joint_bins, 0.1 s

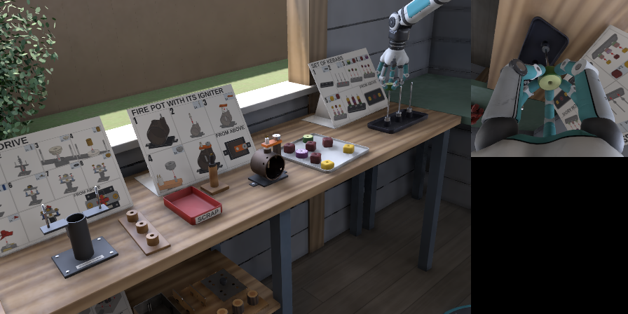R joints 38 47 71 0 54 0, 608 -432 188, 12 -9 -99, 78 -62 14, 35, tips 0 -25 146, 26 -8 146, 15 21 146, -15 21 146, -24 -8 145. Torso joints 731. Base. Camera 47 1325 665, 57 -72 -40, -80 -59 -7

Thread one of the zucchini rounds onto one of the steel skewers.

128 129 129 128 126 128 32 128 128 128 128 128 128 128 128 128 128 128 128 128 128 128 128 128 128 128
